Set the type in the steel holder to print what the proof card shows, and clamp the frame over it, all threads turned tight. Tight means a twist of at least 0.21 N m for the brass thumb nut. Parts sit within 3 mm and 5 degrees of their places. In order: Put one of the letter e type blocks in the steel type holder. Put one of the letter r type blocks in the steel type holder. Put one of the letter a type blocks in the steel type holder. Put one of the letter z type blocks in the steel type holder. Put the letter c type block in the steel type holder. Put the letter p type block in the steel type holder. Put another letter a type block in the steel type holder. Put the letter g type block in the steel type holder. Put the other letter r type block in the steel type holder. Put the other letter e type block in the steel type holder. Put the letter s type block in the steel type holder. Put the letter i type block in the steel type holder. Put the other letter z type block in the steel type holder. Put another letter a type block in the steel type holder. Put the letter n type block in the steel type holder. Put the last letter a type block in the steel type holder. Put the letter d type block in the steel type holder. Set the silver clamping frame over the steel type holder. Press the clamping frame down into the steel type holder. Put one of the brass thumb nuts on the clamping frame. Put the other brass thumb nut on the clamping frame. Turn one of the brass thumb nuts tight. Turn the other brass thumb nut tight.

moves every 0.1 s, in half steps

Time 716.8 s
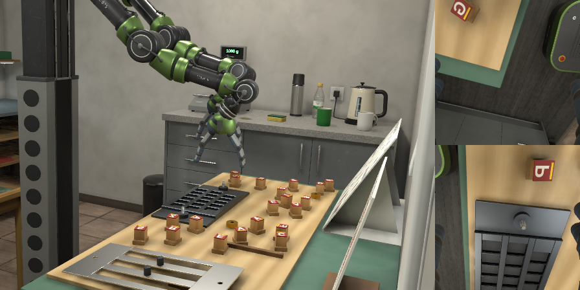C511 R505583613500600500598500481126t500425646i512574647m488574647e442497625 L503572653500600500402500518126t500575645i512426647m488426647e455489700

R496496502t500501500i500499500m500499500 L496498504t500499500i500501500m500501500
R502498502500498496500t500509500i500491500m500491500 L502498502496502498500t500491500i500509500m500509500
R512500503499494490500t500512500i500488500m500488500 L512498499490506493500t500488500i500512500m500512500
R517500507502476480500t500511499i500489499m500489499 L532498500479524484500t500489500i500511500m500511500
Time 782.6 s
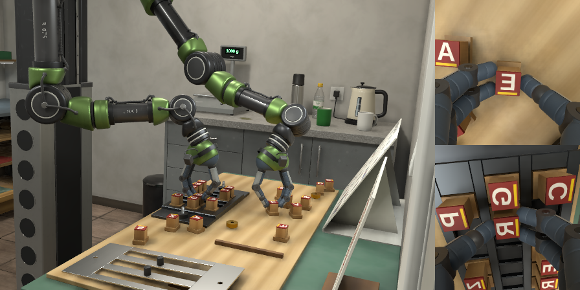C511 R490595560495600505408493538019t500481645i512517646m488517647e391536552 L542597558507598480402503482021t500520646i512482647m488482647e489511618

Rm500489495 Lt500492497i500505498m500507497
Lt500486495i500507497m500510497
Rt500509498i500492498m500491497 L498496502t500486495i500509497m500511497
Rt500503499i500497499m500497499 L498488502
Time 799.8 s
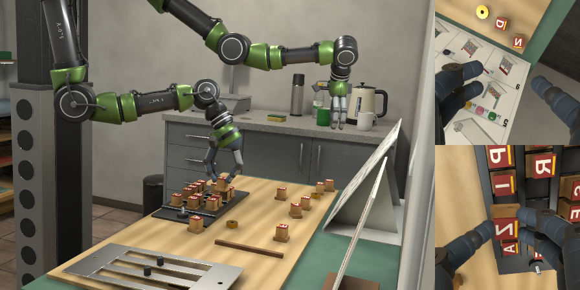C511 R506584566497600502408496539019t500480645i512517646m488516647e407535555 L596551623499599486505514599048t500533646i512468646m488468647e512495635

hold
R496498498
hold
hold
R496516500502492500500
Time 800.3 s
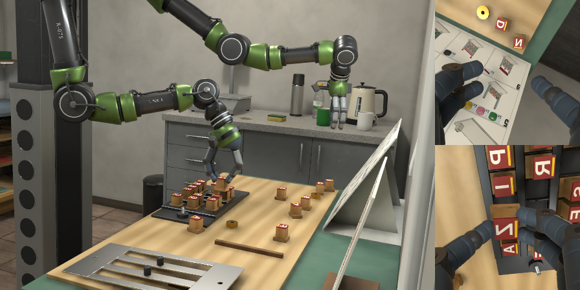C511 R506584566497600502408496538019t500480645i512517646m488516647e407535555 L596551622499599486505514599048t500533646i512468646m488468647e512495635

R494532498506484500500
R494544498
R494544498
R496538500
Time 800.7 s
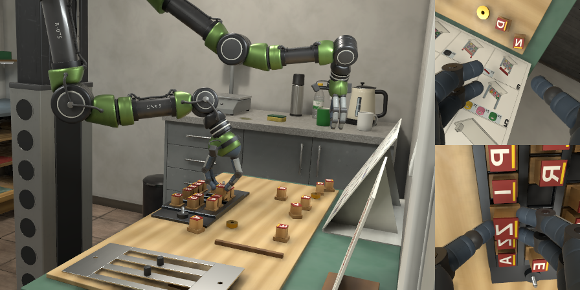C511 R506591566496600504405495532019t500480645i512517646m488516647e406535554 L596551622499599486505514599048t500533646i512468646m488468647e512495635

R498530500
R498524500
R498518500
R498512500
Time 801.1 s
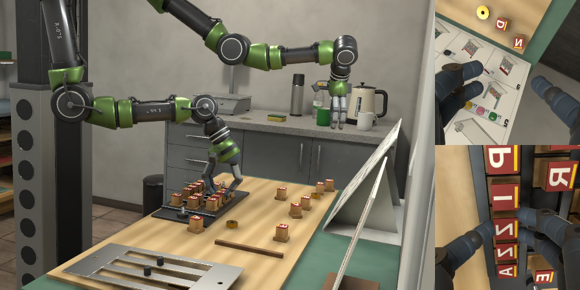C511 R506595566496600504405495532019t500480645i512517646m488516647e406535554 L596551622499599486505514599048t500533646i512468646m488468647e512495635

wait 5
R498502498
hold
hold
Rt500508498i500493498m500491497
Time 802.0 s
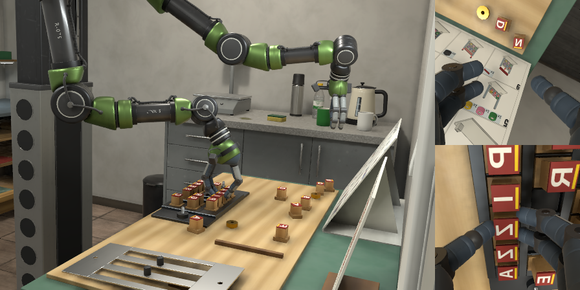C511 R506595566496600504405495532019t500480645i512517646m488516647e406535554 L596551623499599486505514599048t500533646i512468646m488468647e512495635

R498498500t500503499i500497499m500497499
R498490500t500499500i500501500m500501500
R498478500t500498500i500502500m500502500
R500460498t500497500i500503500m500503500
R504446498500504500500t500496500i500504500m500504500
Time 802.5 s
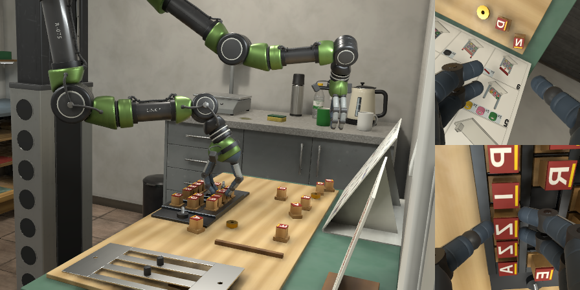C511 R506593566496600504405495532024t500478645i512519646m488518647e406535554 L596551622499599486505514599048t500533646i512468646m488468647e512495635

R527436494500516500500t500488500i500512500m500514500
R551428488498532500500t500491500i500511500
R584414480498550500500t500494500i500509500
R608402476498564500500t500498500i500504500
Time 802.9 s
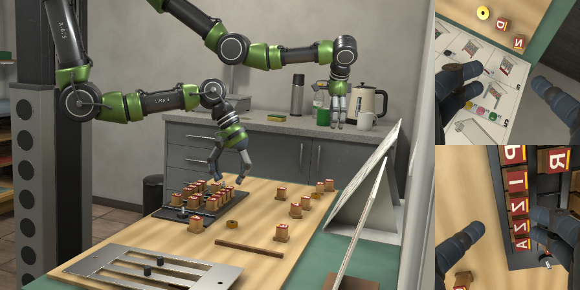C511 R511584565497600504409495541044t500468645i512530647m488530647e413534556 L596550622499599486505514599048t500533646i512468646m488468647e512495635

R624394474498574500500
R633392472496578500500
R637394470496582502500
R639398469496584502500
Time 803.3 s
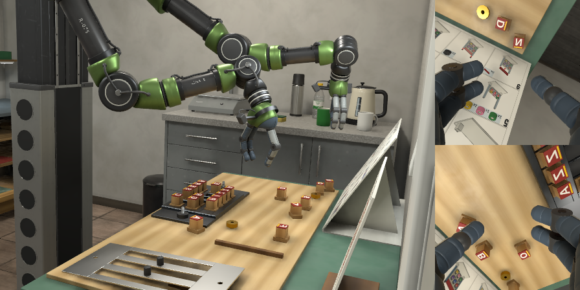C511 R533566560498600504436495577047t500467645i512532647m488532647e438525559 L596551622499599486505514599048t500533646i512468646m488468647e511496635

R635408470496582502500
R625418472496574500500
R594438479498558500500
R559458485498538500500
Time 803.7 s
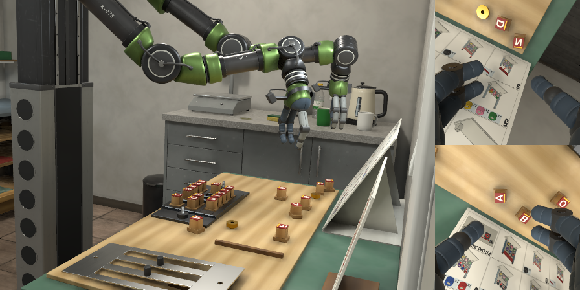C511 R554553556499600503473496596048t500467645i512532647m488532647e464505561 L596551623499599486505514599048t500533646i512468646m488468647e511496635

R527478490
hold
R500494498500504498500
hold
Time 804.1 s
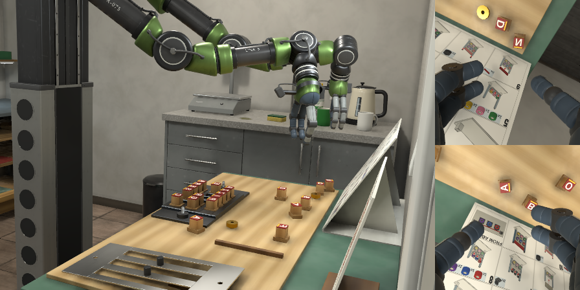C511 R558550555499600503481497598048t500467645i512532647m488532647e468499561 L596551622499599486505514599048t500533646i512468646m488468647e511496635

hold
hold
R496500498
R496506498e504500498 L496504498e506498498
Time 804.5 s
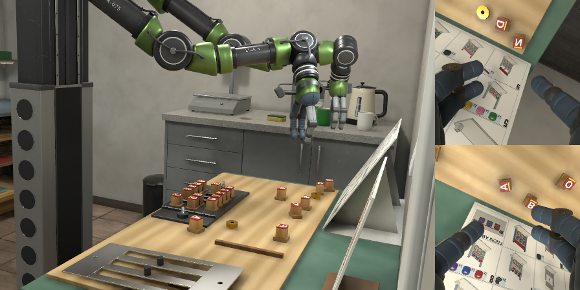C511 R558550555499600503482497598048t500467645i512532647m488532647e469499561 L596551623499599486505514599048t500533646i512468646m488468647e511496635

R496518498e504512498 L496514498e506510498
R496532500e506528498 L496532498e506526498
R496548500e506542500 L496548500e504540498
R496562500e504548500 L496562500e504548498
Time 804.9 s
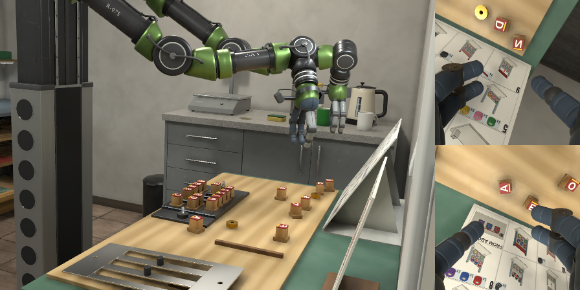C511 R558555555499600503482497598048t500467645i512532647m488532647e469503561 L596555622499599486505514599048t500533646i512468646m488468647e511500635

R496566498e504550498 L496564500e504548498
R496560498e504548498 L496558500e504548498
R496554498e506548498 L496552500e504546498
R496552500e506548500 L496552500e506548498
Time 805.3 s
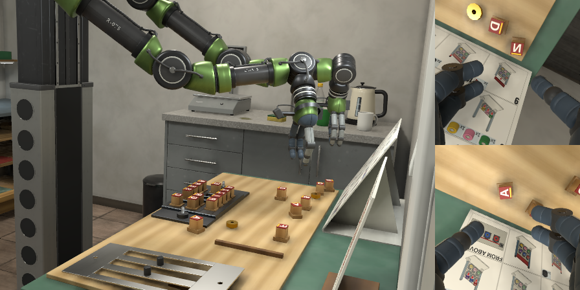C511 R558565555499600503482497598048t500467645i512532647m488532647e468512561 L596565622499599486505514599048t500533646i512468646m488468647e511509635

R496552500e506550500 L496552500e506548498
R496554500e506550500 L496554500e506550498
R496554498e506550498 L496552498e504550498
R496554498e504550498 L496554498e504550498
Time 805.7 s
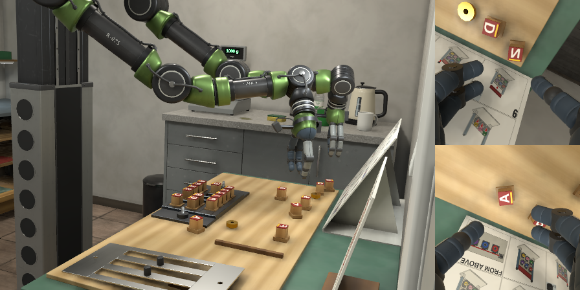C511 R558573555499600503482497598048t500467645i512532647m488532647e468521561 L596573622499599486505514599048t500533646i512468646m488468647e511518635

R496554498e504550498 L496554498e504548498
R496554500e506550500 L496554500e504548498
R496554500e506550500 L496552500e506548498
R496548500e506550500 L496546500e504548498
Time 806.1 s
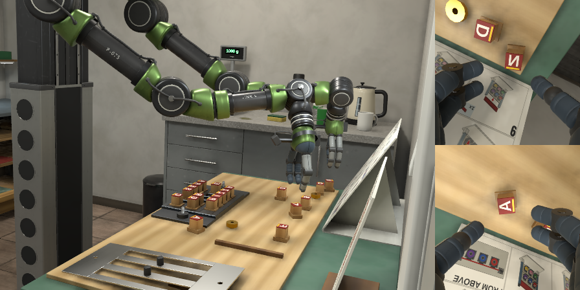C511 R558583555499600503482497598048t500467645i512532647m488532647e468530561 L596583622499599486505514599048t500533646i512468646m488468647e511526635

R496536500e506546500 L496536500e506546498
R498522498e506530498 Le504530498
hold
hold
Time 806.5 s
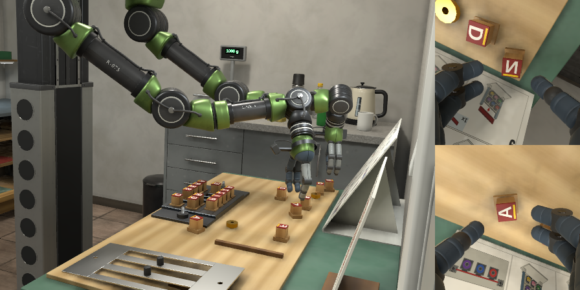C511 R558588555499600503482497598048t500467645i512532647m488532647e469536561 L596588622499599486505514599048t500533646i512468646m488468647e511533635

hold
R496498500 L496500500
R496498500
hold
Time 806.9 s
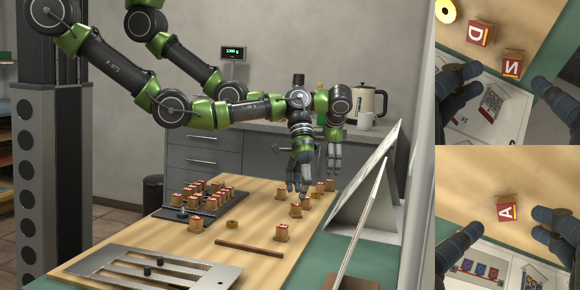C511 R558588555499600503482497598048t500467645i512532647m488532647e469536561 L596588622499599486505514599048t500533646i512468646m488468647e511533635

R496500500t500503500i500497500m500496499
R496514500500498500500t500504500i500495500m500494499
R494530500
R494542500t500504500i500495500m500495500
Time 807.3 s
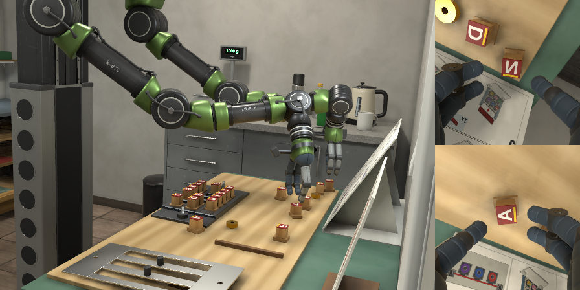C511 R558590555499600503481497598039t500471645i512528647m488527646e468537561 L596588622499599486505514599048t500533646i512468646m488468647e511533635

R496544500t500504500i500495500m500496500
R496536500t500504500i500495500m500496500
R496526500t500504500i500495500m500496500
R496514500t500504500i500495500m500496500
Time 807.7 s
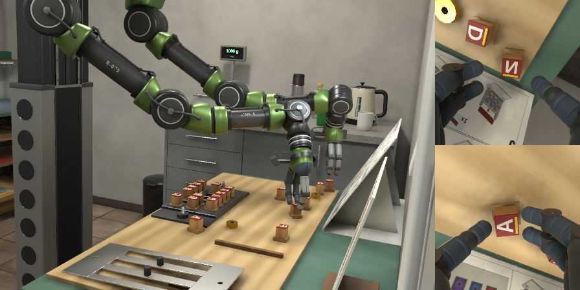C511 R558596555499600503481497598029t500476645i512522646m488522646e468537561 L596588622499599486505514599048t500533646i512468646m488468647e511533635

Rt500504500i500495500m500496500
Rt500504500i500495500m500496500
Rt500504500i500495500m500496500
Rt500501500i500495500m500496500
Ri500499500m500499500
